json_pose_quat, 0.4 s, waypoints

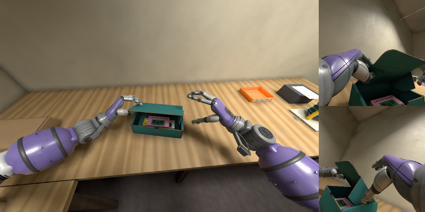R 449 -135 159, 42 80 -42, 46 21 86, 96, tips 15 -11 124, 21 104 125, 4 104 126, -12 104 122. L 488 87 133, 25 -90 -35, -72 7 -69, 0, tips 13 -42 122, 23 -56 124, 5 -59 124, -12 -61 121. Base. Head 0 46. Camera 163 0 475, 69 0 -72, 0 -100 0
{"right": {"position": [0.449, -0.135, 0.159], "rotation": [0.043, 0.328, 0.778, 0.535], "gripper": 0.096, "thumb": [0.015, -0.011, 0.124], "index": [0.021, 0.104, 0.125], "middle": [0.004, 0.104, 0.126], "ring": [-0.012, 0.104, 0.122]}, "left": {"position": [0.488, 0.087, 0.133], "rotation": [0.133, 0.397, -0.719, 0.555], "gripper": 0.000, "thumb": [0.013, -0.042, 0.122], "index": [0.023, -0.056, 0.124], "middle": [0.005, -0.059, 0.124], "ring": [-0.012, -0.061, 0.121]}, "base": [0.000, 0.000, 0.000], "head": [-0.001, 0.804]}

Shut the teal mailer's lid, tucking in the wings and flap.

{"right": {"position": [0.450, -0.130, 0.179], "rotation": [-0.010, 0.435, 0.784, 0.443], "thumb": [0.015, -0.010, 0.124], "ring": [-0.012, 0.105, 0.122]}, "left": {"position": [0.488, 0.086, 0.130], "rotation": [0.136, 0.400, -0.719, 0.553], "thumb": [0.025, -0.078, 0.100], "index": [0.020, -0.037, 0.115], "middle": [0.004, -0.049, 0.120], "ring": [-0.012, -0.055, 0.119]}, "head": [0.000, 0.804]}
